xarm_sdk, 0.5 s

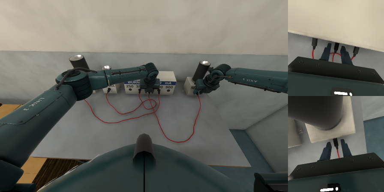R 568 -355 56, 34 -1 -94, -4 -100 -1, 31. L 579 -34 54, 33 -2 -94, -4 -100 1, 31. Base. Head 0 46. Camera 109 0 495, 70 0 -72, 0 -100 0
right.set_servo_cartesian([568.3, -354.8, 56.1, -179.6, -20.1, -2.4])
right.set_gripper_position(240)
left.set_servo_cartesian([579.1, -34.3, 53.9, 179.6, -19.6, -2.3])
left.set_gripper_position(241)
base.move(0.0, 0.0, 0.0)
head.move(0.1, 45.9)

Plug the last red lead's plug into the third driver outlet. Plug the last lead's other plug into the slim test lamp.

right.set_servo_cartesian([566.3, -355.0, 62.8, -179.6, -20.0, -2.4])
right.set_gripper_position(245)
left.set_servo_cartesian([575.2, -34.1, 66.7, 179.7, -19.5, -2.3])
left.set_gripper_position(554)
base.move(-0.1, 0.0, 0.0)
